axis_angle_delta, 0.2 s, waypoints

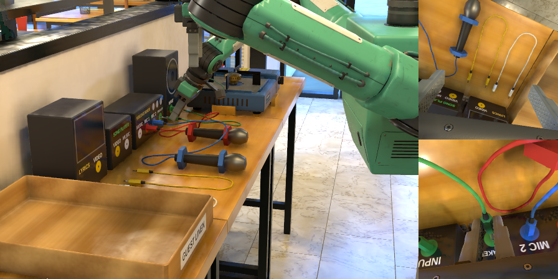R 597 -425 49, 48 -11 -87, 22 98 0, 14. L 500 -24 302, 0 0 -100, 0 100 0, 110. Base. Camera 397 1293 541, 5 -95 -31, -100 -5 0

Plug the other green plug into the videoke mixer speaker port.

right position: 0.3 0.0 0.1; rotation: 0.10 -0.39 -0.91 0.1; gripper: 0.0
left position: 0.0 0.0 0.0; rotation: -0.76 -0.65 0.04 0.1
base: 0.0 0.0 0.0
